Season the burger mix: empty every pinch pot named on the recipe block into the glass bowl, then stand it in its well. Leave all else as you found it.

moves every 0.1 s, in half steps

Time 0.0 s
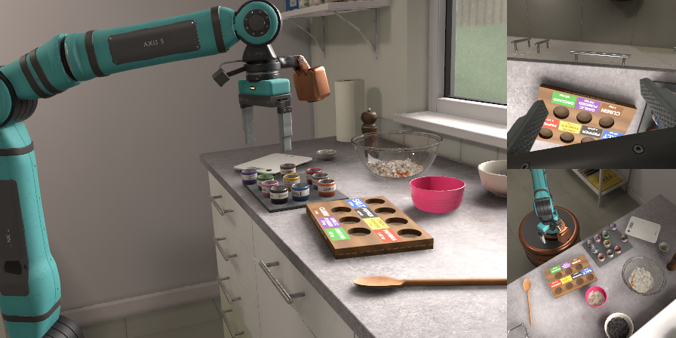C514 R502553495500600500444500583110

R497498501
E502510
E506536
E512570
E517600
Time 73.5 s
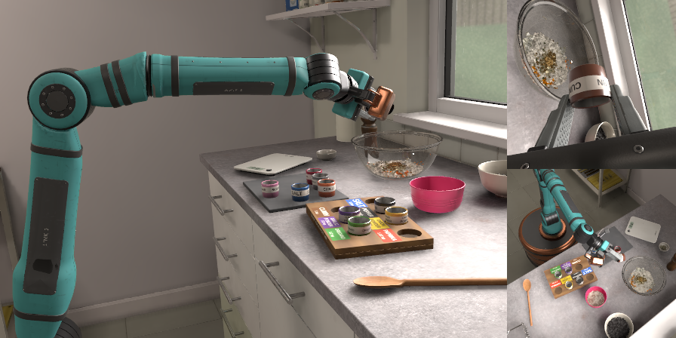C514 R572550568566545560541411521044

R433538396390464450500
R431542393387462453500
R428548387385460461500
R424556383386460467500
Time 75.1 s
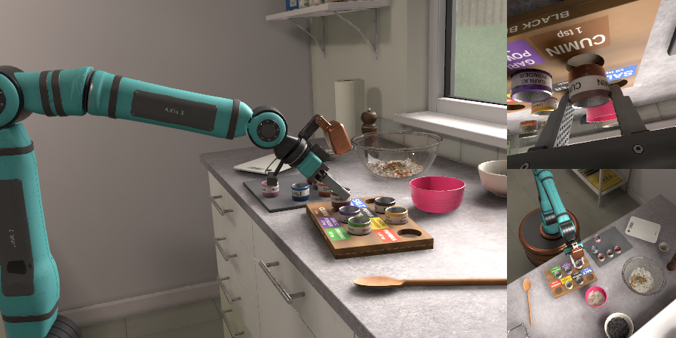C514 R544589522570571505492500600044

hold
hold
R498504502
R498512502
R496520502
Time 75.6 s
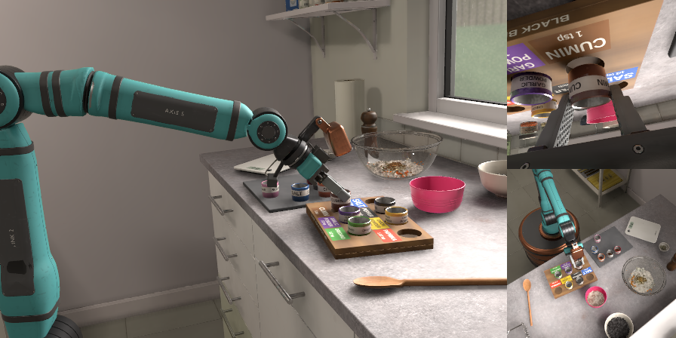C514 R544590522570571505492500600044

R496524500
R496520500
R498516500
hold
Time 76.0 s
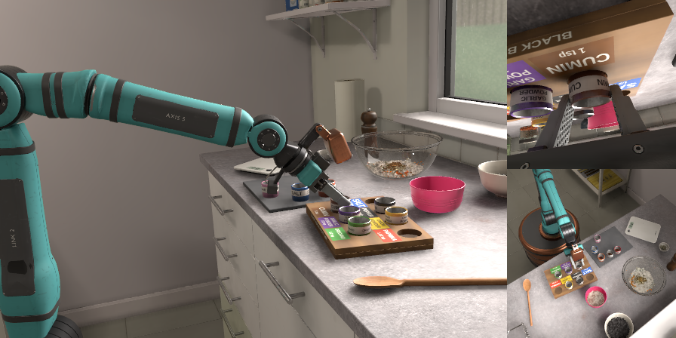C514 R544594522570571506492500600044

R498504500
hold
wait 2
R498500500500500500516
hold
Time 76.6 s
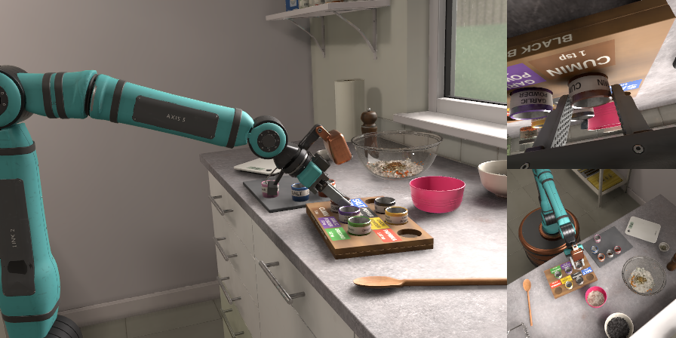C514 R544594522570571505492500600058

hold
hold
R496494500
R496480502
R496462502
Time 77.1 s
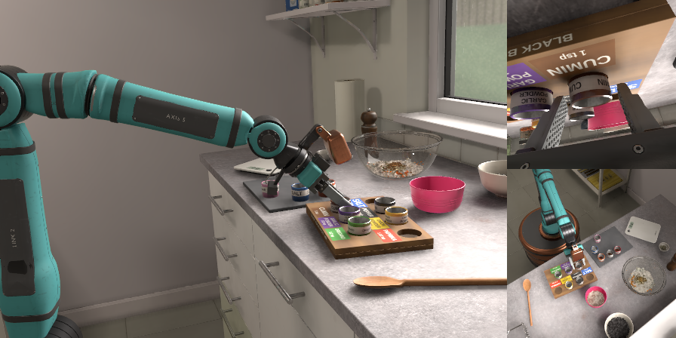C514 R544593522570571506492500600060

R493444510500496500500
R487434519500494500500
R473436542500490500500
R458446567500486500500
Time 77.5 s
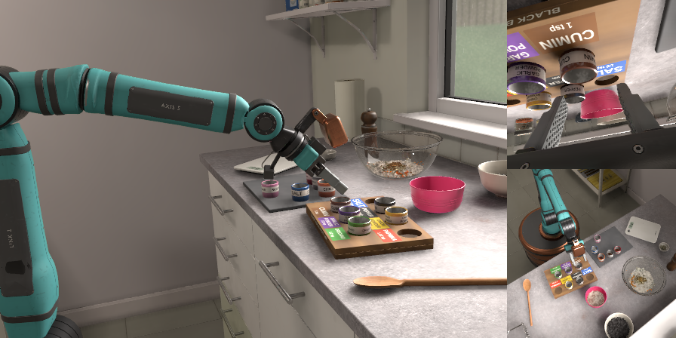C514 R541584525570571508489500599060

R444464593500484498500
R437480607500482498500
R433498612500482500500
R433512610500480500500
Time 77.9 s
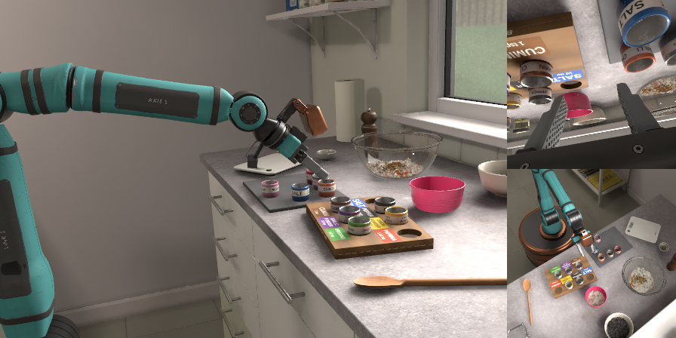C514 R532581542569571514480500598060

R438524600500482500500
R446530586500484500500
R463524557
R480514530502494501500
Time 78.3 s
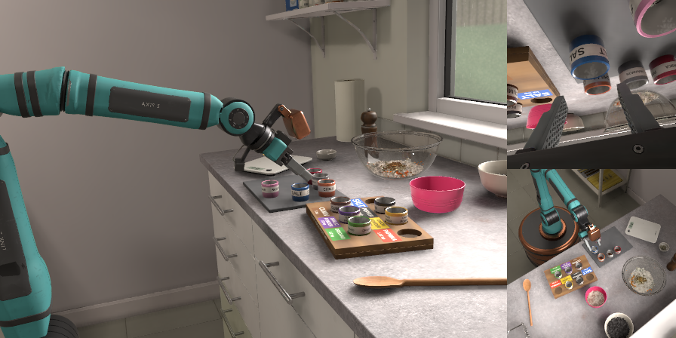C514 R524585555568571519472501596060

R491504510
hold
hold
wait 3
R501498498
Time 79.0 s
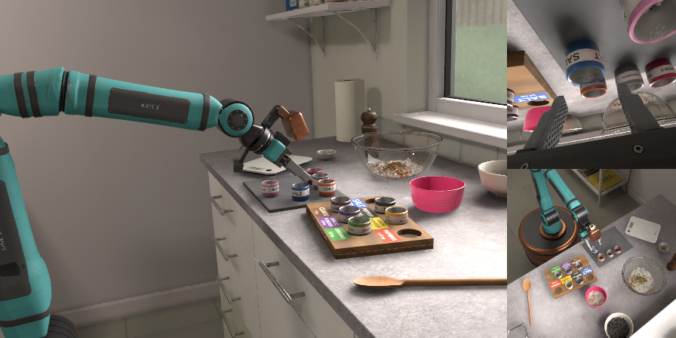C514 R524586556568571520471500596060

hold
hold
hold
hold
R496512499
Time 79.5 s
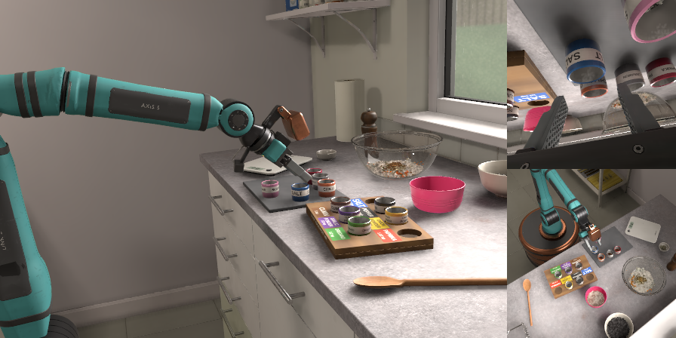C514 R524586555568571520471500596060

R496528499
R496542499
R498544499
R498532499
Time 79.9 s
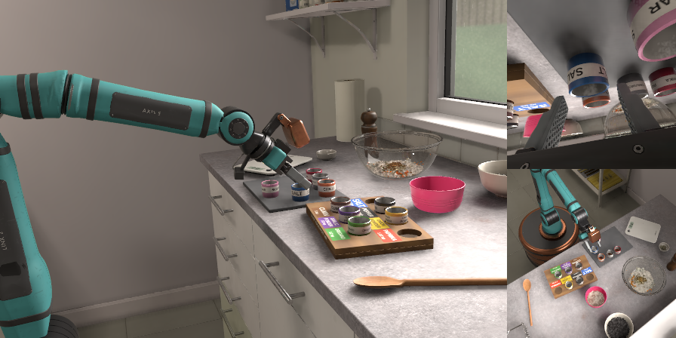C514 R524592555568571520471500596060

R498516499
hold
hold
hold
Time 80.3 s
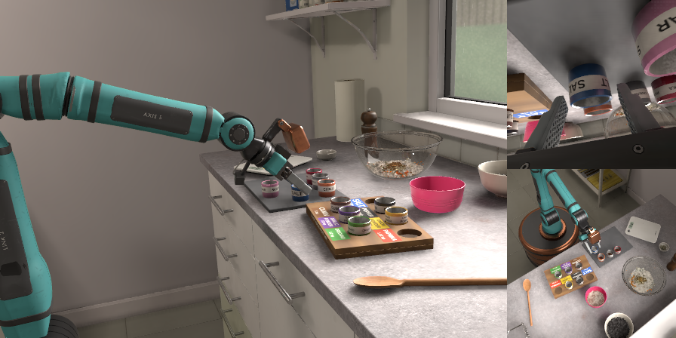C514 R524594555568571520471500596060

R498498499500500500478
hold
hold
hold
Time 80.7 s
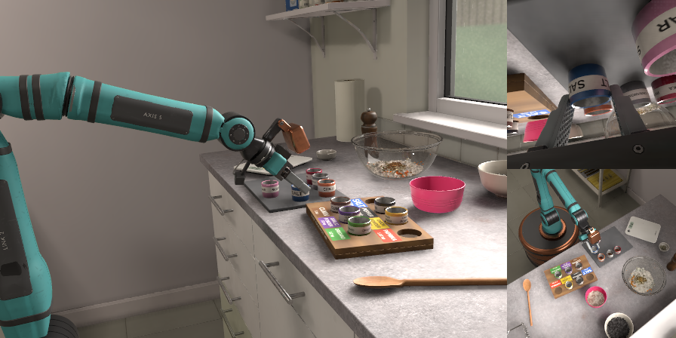C514 R524594555568571520471500596044

R498488499
R498470499500500500492
R498446501
R499426502
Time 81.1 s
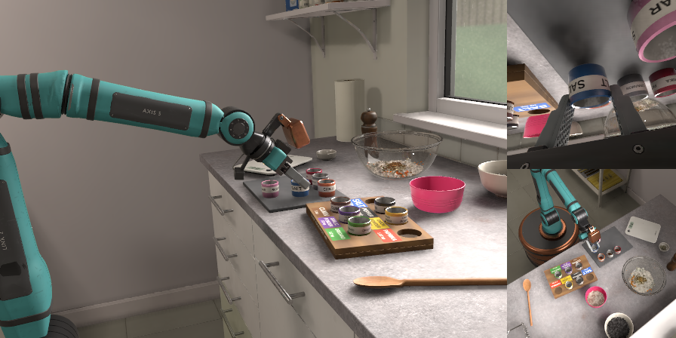C514 R524591555568571520471500596044

R508412509500496500500
R523404520500492500500
R543404536500488500500
R565412554500484500500
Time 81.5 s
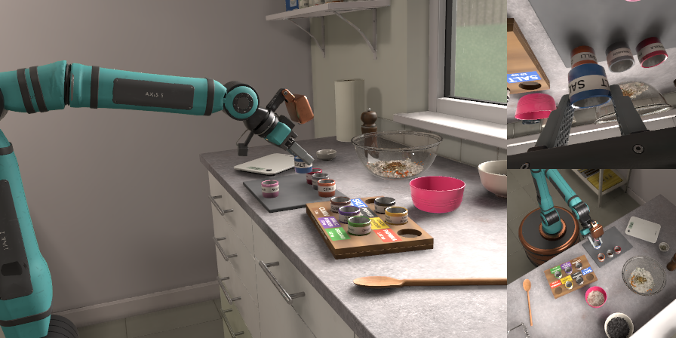C514 R528575559566571523467500595044

R581424567501482498500
R592436575501480498500
R596446578501480498500
R600456581501480498500
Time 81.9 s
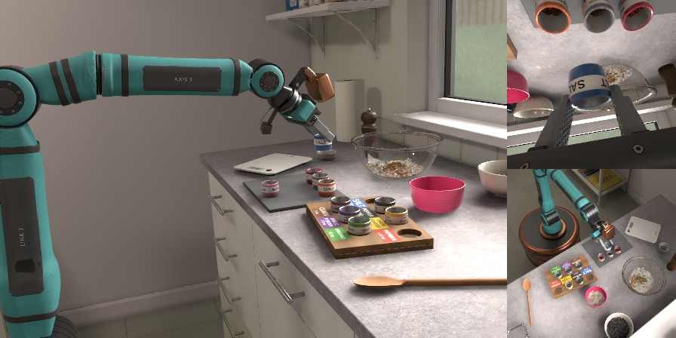C514 R543565571564571530458500591044

R601464583501480498500
R604470584501482498500
R603476583501482498500
R604480585501482498500
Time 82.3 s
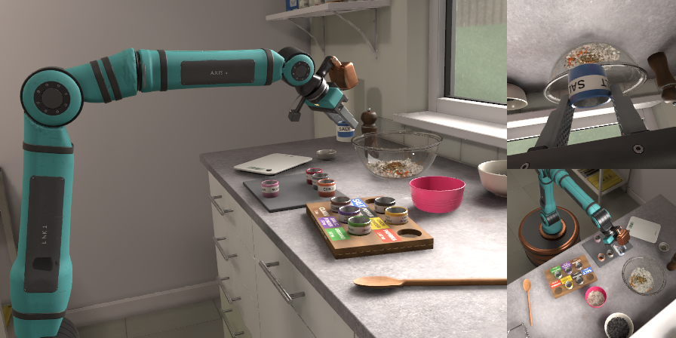C514 R560560584560571536449500586044

R602486583501480498500
R601490584501480498500
R582492568501484498500
R551496543
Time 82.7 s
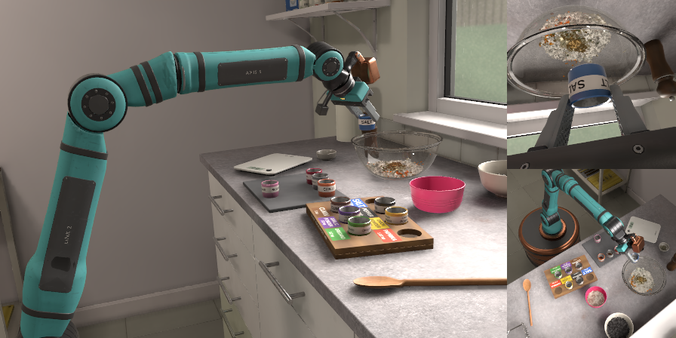C514 R576560597556571542440500580044

hold
hold
R497496500500500500500
hold
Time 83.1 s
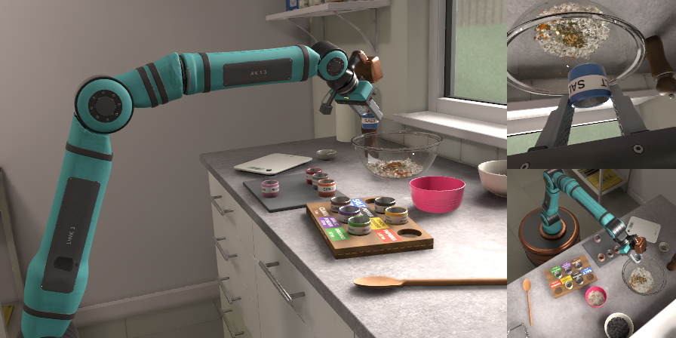C514 R577559598556571543439500579044

hold
R502496501516518512500
R503496502532536524500
R511496506551556538500
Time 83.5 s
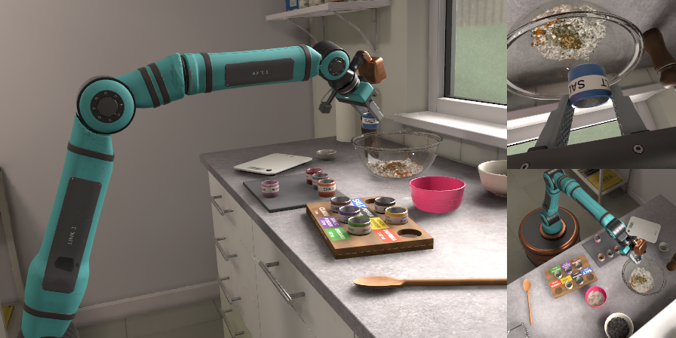C514 R578559598556571544449488585044

R516494508562568548500
R524490511569576553500
R530486512572580556500
R535484516576582557500
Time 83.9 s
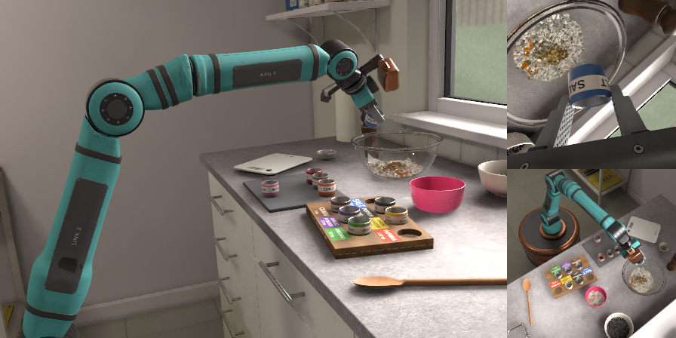C514 R582558600554570547495446584044

R538478517577580557500
R541474517580578558500
R543472517582576558500
R544470519587572559500
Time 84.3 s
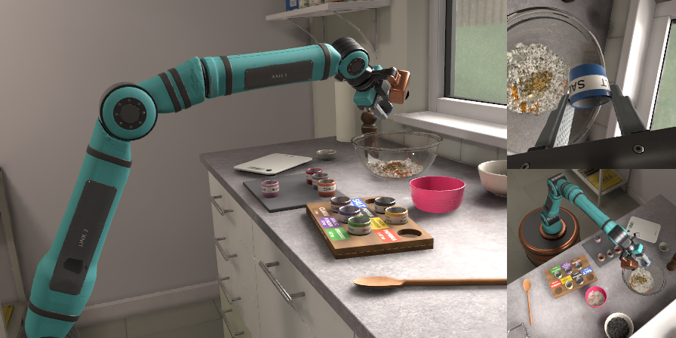C514 R589555602554565554547424545044

R545466521589568559500
R542462520593562559500
R537458520596556558500
R524456517601548555500
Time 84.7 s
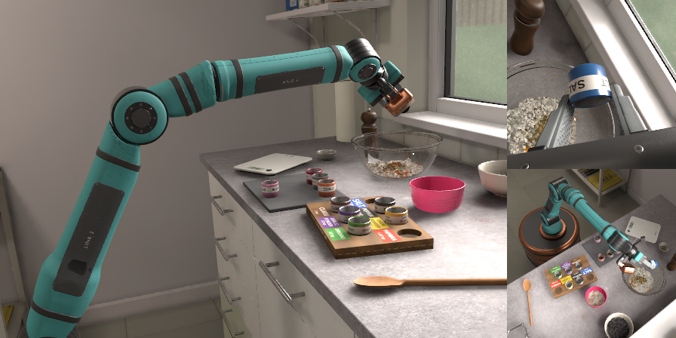C514 R596549606555552565576437485044

R513454511604540551500
R504456507603528540500
R500460504598522530500
R499468503590514515500
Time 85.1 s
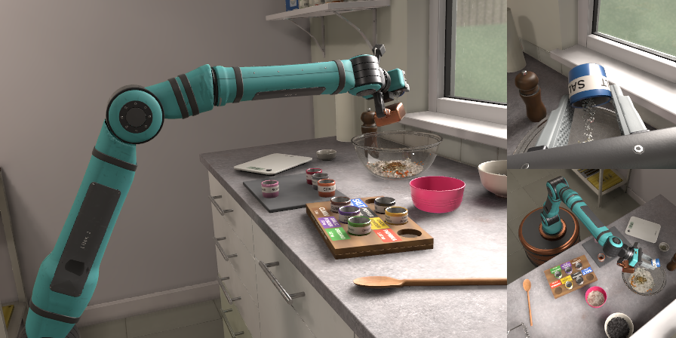C514 R598543607558524578581476446044

R498474501579508502500
R499476498569504491500
R498482497549502489500
hold
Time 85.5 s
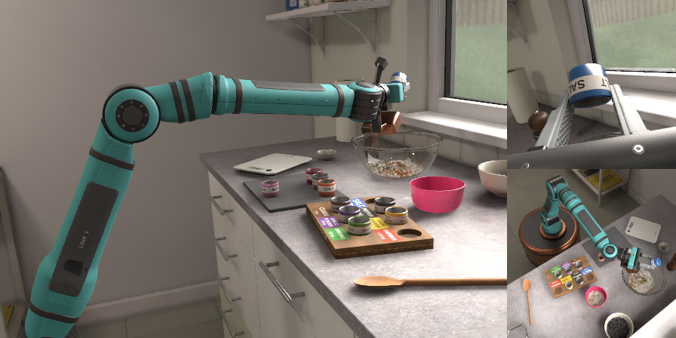C514 R598541607561494579579495439044

hold
R497494500
hold
hold
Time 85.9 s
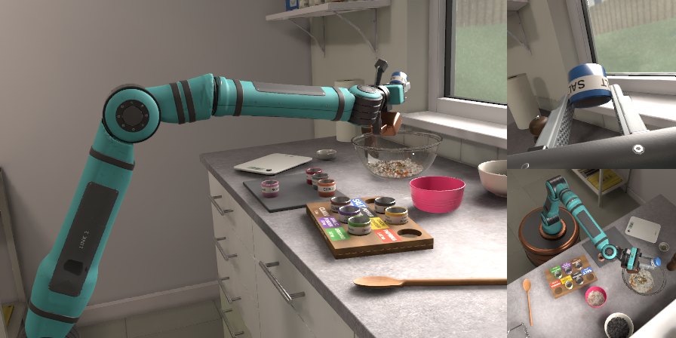C514 R598540607561491579579496439044

hold
R496496501
R494494502
hold
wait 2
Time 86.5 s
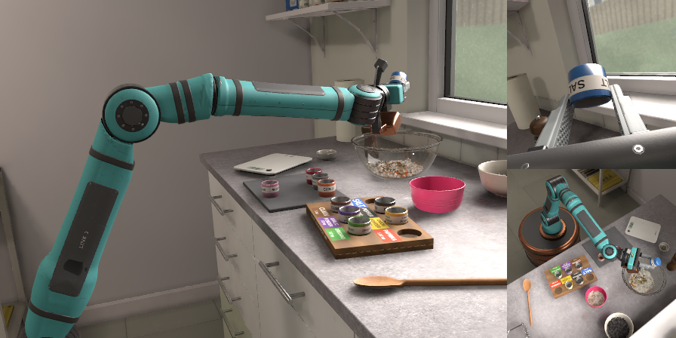C514 R598540607561491579579496439044

hold
R484502472474502492500
R468508442447504483500
R453512410416504466500
R448518396399502454500
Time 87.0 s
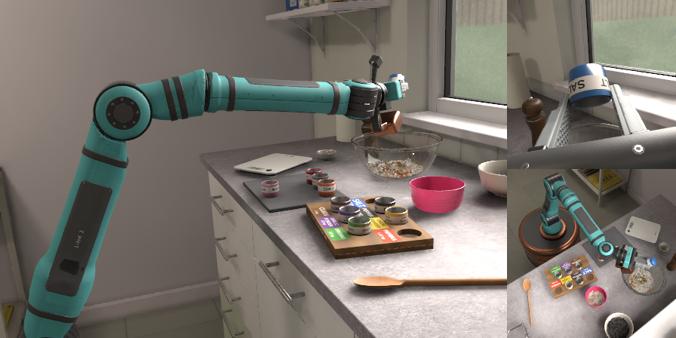C514 R594541600562504579577477441044

R450524395389496444500
R453528395384492439500
R455530400383486436500
R456530401383480437500
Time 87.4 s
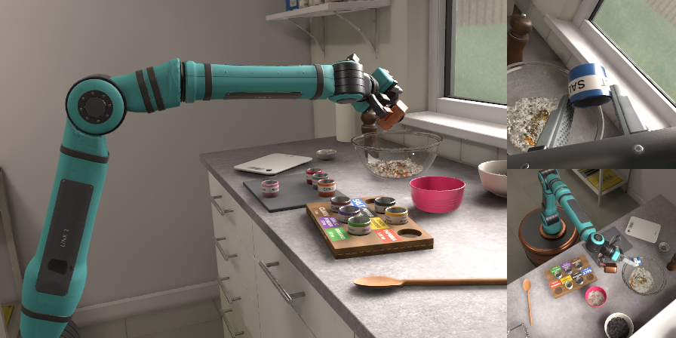C514 R587546583565530570562425475044

R457532403382476442500
R456536405382472445500
R455540402381468450500
R455544401379464454500
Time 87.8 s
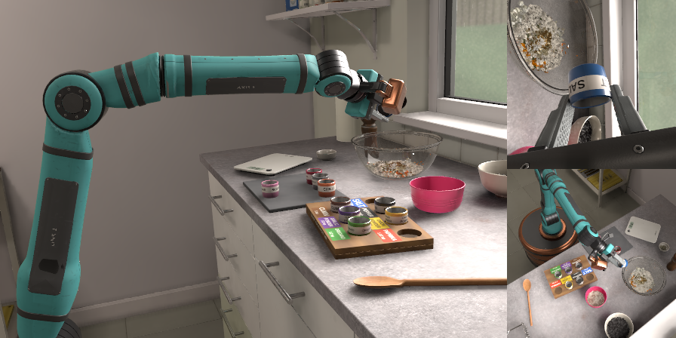C514 R580552568569549553533414538044

R453552395376462462500
R452560390375464471500
R448570385379470481500
R449580384386480492500
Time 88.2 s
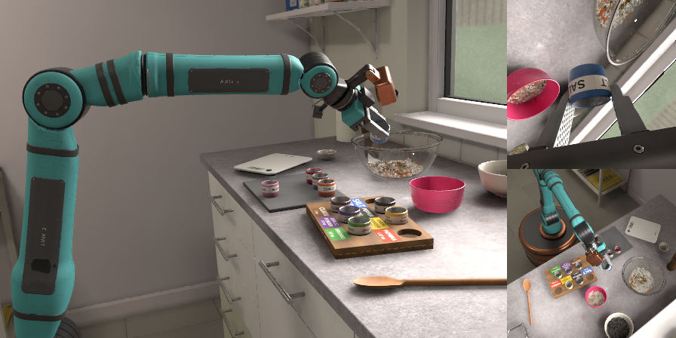C514 R573561550572564527506455589044

R452588393408492499500
R461592409432504504500
R471592437460506503500
R479588461480506503500
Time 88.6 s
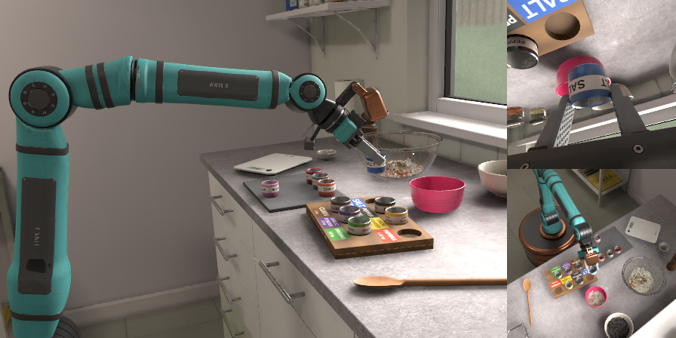C514 R567575534571570499504497600044

R487580480
R492566492
R496544498
hold
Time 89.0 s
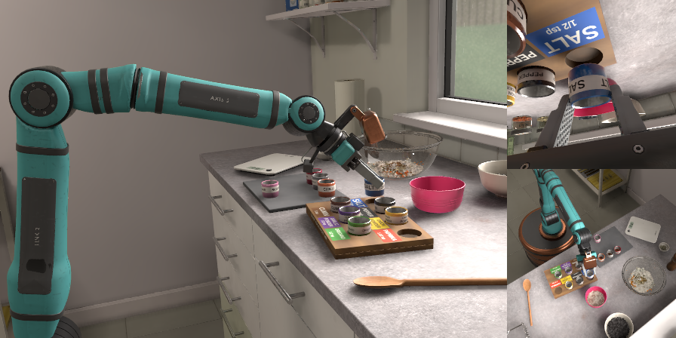C514 R565588532571571496505500600044

hold
hold
hold
R498504500
R498512500
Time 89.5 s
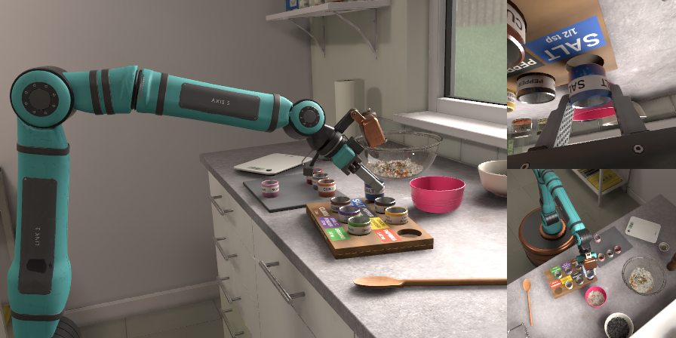C514 R565589532571571496505500600044

R498520500
R496522500
R496520500
R496516500
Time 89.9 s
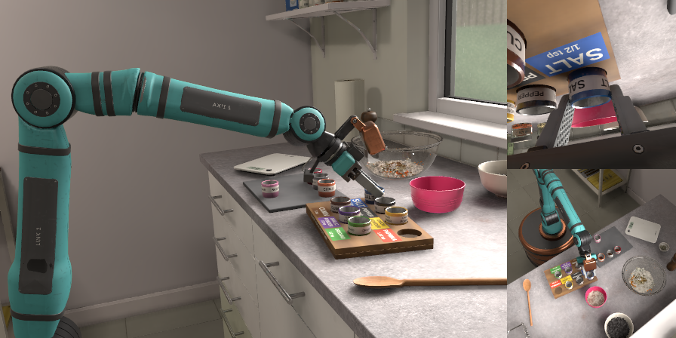C514 R565593532571571496505500600044

R498510502
hold
hold
hold
R498498500500500500513
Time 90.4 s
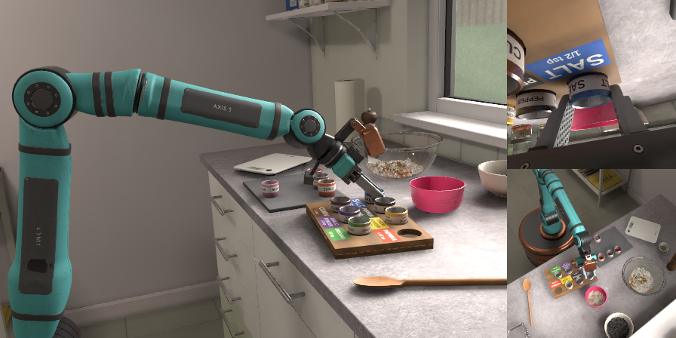C514 R565594532571571496505500600044

hold
hold
R496496500
R496486500
R496468500
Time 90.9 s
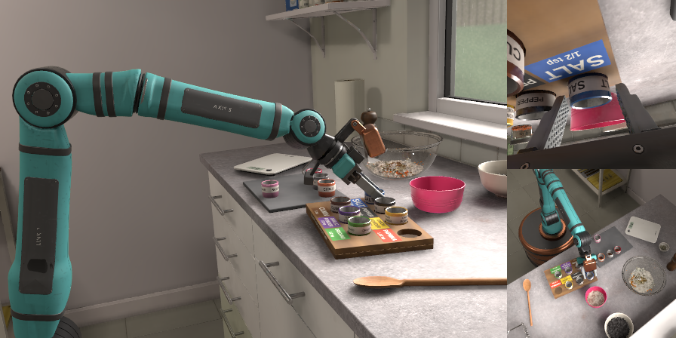C514 R565594532571571496505500600057

R494448508500496500500
R489436523500486500500
R480440541500474500500
R472452559500462500500
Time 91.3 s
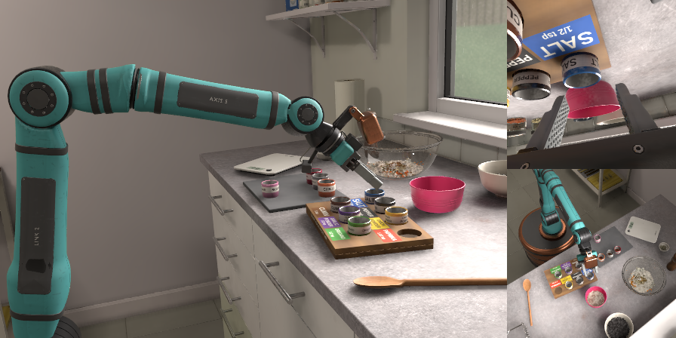C514 R564586535571571500500500600057

R466464570500454500500
R464474576500450500500
R460482580500448500500
R460488582502448500500
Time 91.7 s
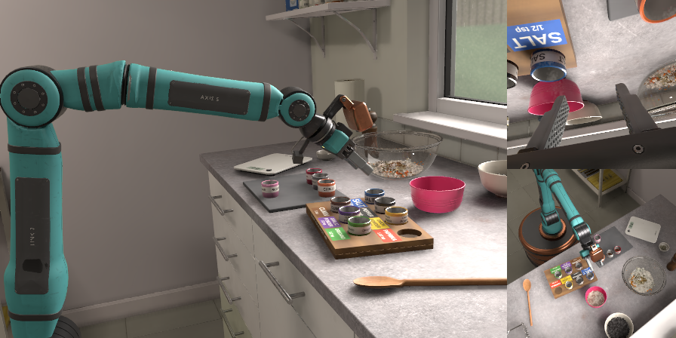C514 R559581546568571518474501597057

R459492582502448501500
R459494581502448501500
R458496582501448498500
R456498581501448498500
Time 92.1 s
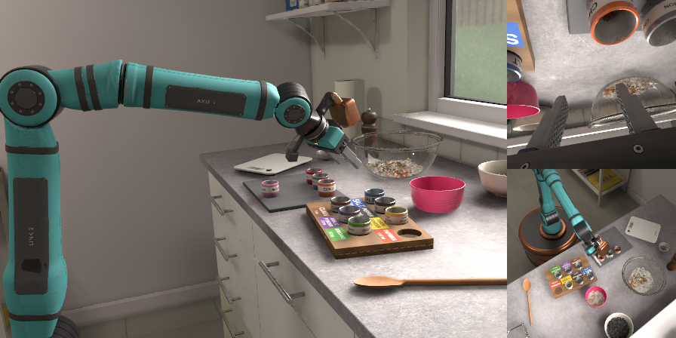C514 R553580559560571536448500585057

R456502581500448500500
R456504579502448501500
R456506578502446501500
R455508579501446501500
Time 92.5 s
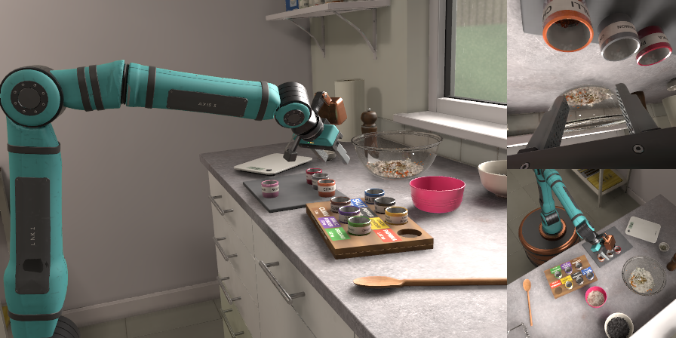C514 R546581572548571552426501567057

R454510577501446501500
R453512577501448502500
R453516574501448502500
R455520574500448500500
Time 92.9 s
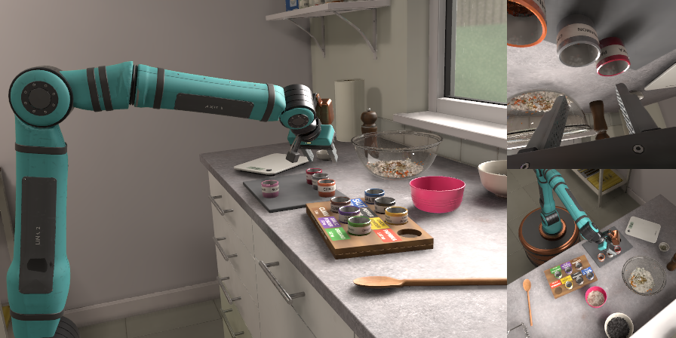C514 R539583584531571564410500543057

R462518560500456500500
R474512538
R486504517501486502500
hold
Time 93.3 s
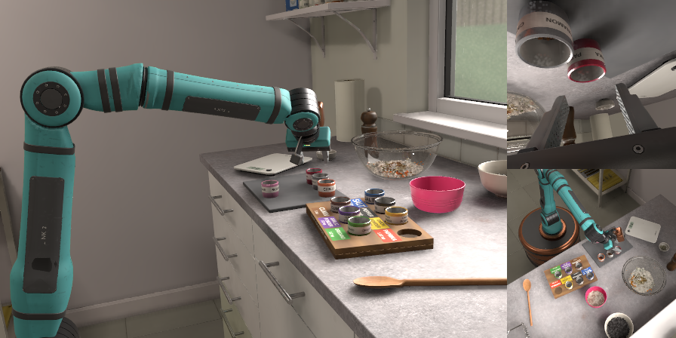C514 R535586591518571568403501525057

hold
hold
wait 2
R498498499
R500500498
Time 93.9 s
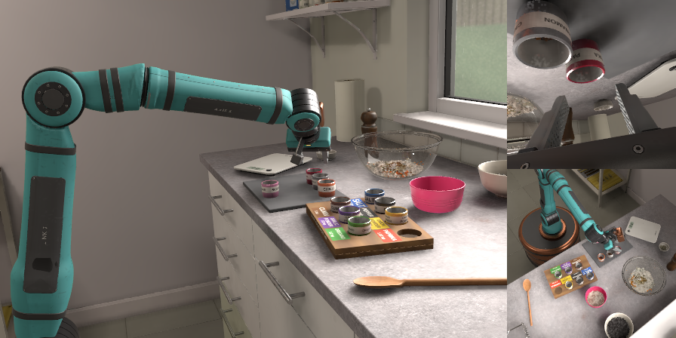C514 R535586592517571568403500524057

hold
hold
hold
hold
R496512501
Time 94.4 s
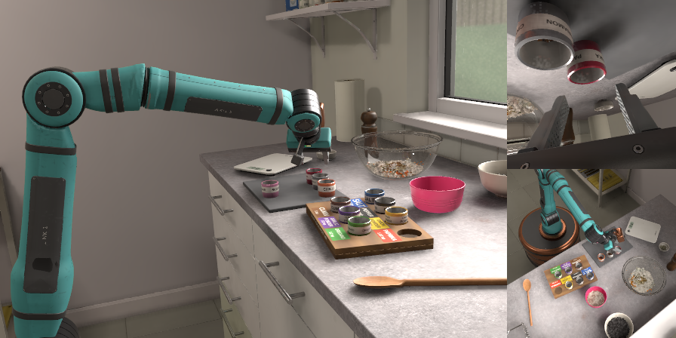C514 R535586591517571568403500524057

R496528501
R496542501
R498544500
R498530500
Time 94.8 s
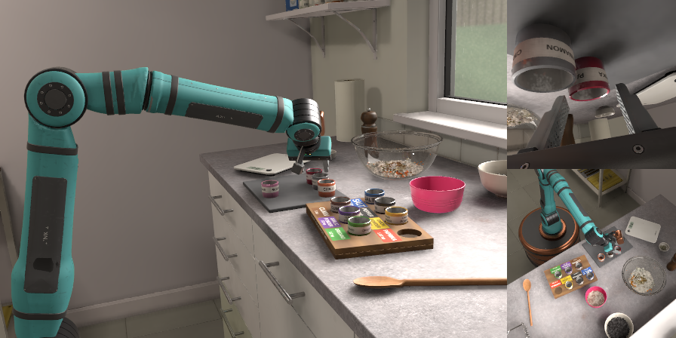C514 R535593592517571568403500524057

hold
hold
hold
R496498501500500500481
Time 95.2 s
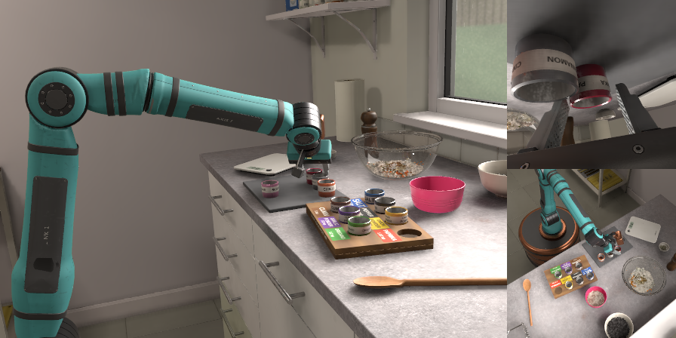C514 R535594592517571568403500524055

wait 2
R498498500
R498494500500500500492
R498480500
R498460500
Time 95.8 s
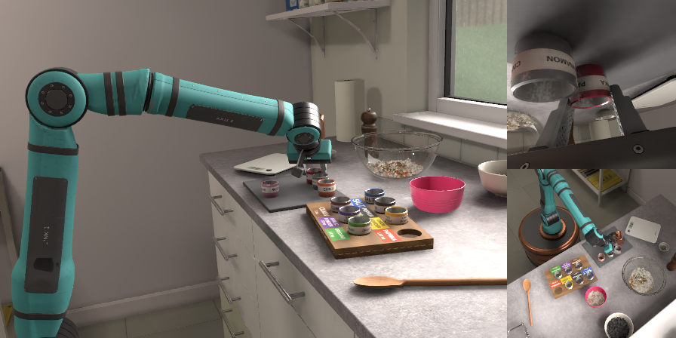C514 R535594592517571568403500524044

R500436500500504498500
R502418500500510498500
R515404502500522498500
R530398504502532499500
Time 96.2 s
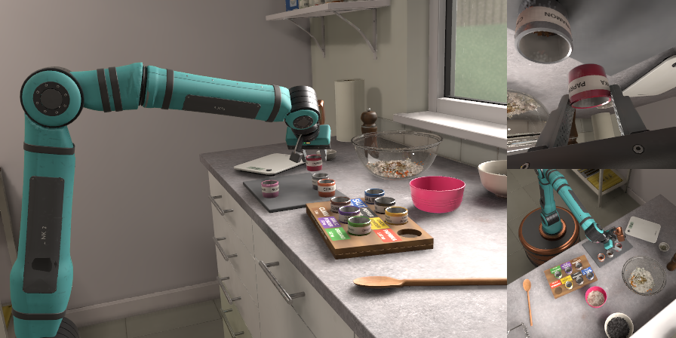C514 R535584592519571568404500527044

R557398508502540499500
R576404511502544499500
R596418516499546498500
R609432518499546498500
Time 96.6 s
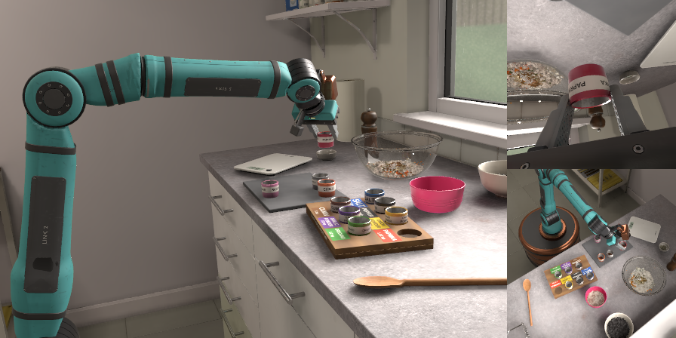C514 R545569593533571562412499547044

R618448520501548497500
R621458520501548497500
R623472520500546497500
R619480518500544497500
